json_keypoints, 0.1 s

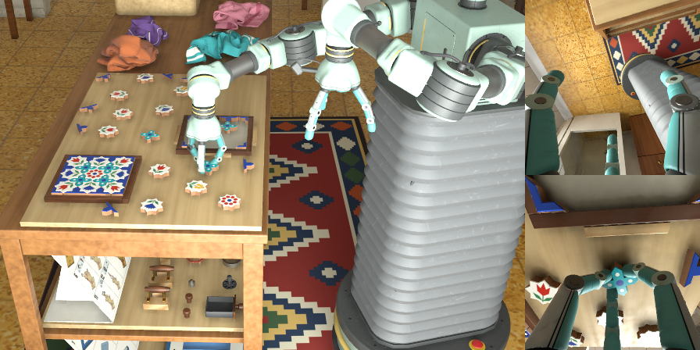R 662 -113 30, 3 0 -100, -65 76 -2, 22, tips 0 -9 146, 22 12 146, -20 11 146. L 422 192 289, 0 0 -100, 0 -100 0, 142, tips 0 82 147, 71 -41 147, -71 -41 147. Base. Camera 932 1460 1018, -22 -81 -54, -97 26 1
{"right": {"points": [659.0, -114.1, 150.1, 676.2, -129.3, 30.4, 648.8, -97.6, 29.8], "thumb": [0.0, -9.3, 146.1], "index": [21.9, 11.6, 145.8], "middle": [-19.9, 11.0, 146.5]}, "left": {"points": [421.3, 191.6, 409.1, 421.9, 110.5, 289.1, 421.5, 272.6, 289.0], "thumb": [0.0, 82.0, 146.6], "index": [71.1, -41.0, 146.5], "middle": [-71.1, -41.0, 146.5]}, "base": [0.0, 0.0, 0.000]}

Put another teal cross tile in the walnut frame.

{"right": {"points": [659.1, -114.1, 150.1, 671.4, -123.7, 30.3, 653.8, -103.3, 29.9], "thumb": [0.0, -3.3, 143.3], "index": [12.6, 8.5, 143.0], "middle": [-9.4, 5.5, 141.7]}, "left": {"points": [421.3, 191.4, 409.1, 421.8, 110.4, 289.1, 421.5, 272.5, 289.1]}}
